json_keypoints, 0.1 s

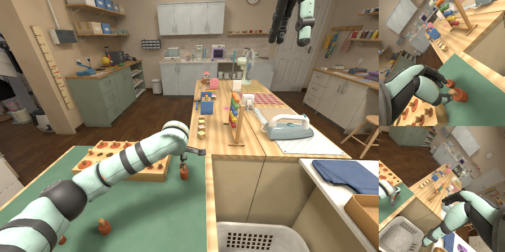R 464 -100 507, 0 0 -100, 100 0 0, 81, tips 13 -10 103, 18 89 104, 3 90 105. L 614 99 101, 1 0 -100, -99 -11 -1, 24, tips 12 -21 105, 20 -58 105, 5 -58 105. Base. Head 7 20. Camera 179 12 512, 86 12 -50, 13 -99 -2
{"right": {"points": [463.4, -99.4, 627.5, 413.3, -99.9, 507.4, 513.9, -99.8, 507.6], "thumb": [12.6, -10.4, 103.3], "index": [17.8, 89.0, 104.3], "middle": [3.4, 89.6, 105.3]}, "left": {"points": [613.4, 98.9, 221.2, 592.5, 96.9, 101.1, 635.9, 101.5, 101.4], "thumb": [12.3, -21.3, 104.9], "index": [20.2, -57.5, 105.3], "middle": [5.5, -57.6, 105.4]}, "base": [0.0, 0.0, 0.000], "head": [0.129, 0.354]}

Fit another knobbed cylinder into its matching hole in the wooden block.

{"right": {"points": [463.4, -99.2, 627.5, 413.5, -99.8, 507.3, 514.1, -99.7, 507.6]}, "left": {"points": [614.4, 98.0, 216.5, 592.0, 95.8, 96.5, 636.2, 100.4, 96.4], "thumb": [12.4, -21.5, 104.9], "index": [20.2, -57.8, 105.3], "middle": [5.5, -58.3, 105.4]}, "base": [0.0, -0.2, 0.000], "head": [0.127, 0.355]}
